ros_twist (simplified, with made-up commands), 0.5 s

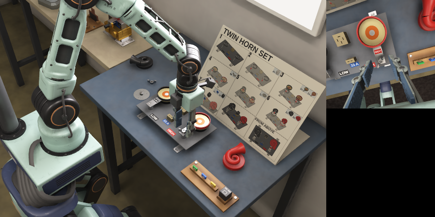R 362 -189 84, 0 1 -100, -3 -100 -1, 45. Base. Camera -252 -791 1056, 46 52 -72, 76 -65 1

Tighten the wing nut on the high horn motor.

twist: {linear: {x: -0.001, y: -0.001, z: 0.000}, angular: {x: 0.00, y: 0.00, z: 2.24}}
gripper: {position: 0.045}
cmd_vel: {linear: {x: 0.000, y: 0.000}, angular: {z: 0.000}}
